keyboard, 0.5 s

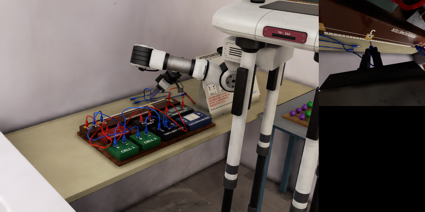R -15 768 1779, -61 78 15, -23 1 -97, 11. Base. Camera 1676, 1 42 91, 100 -3 0

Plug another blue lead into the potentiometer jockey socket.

> f7 x11
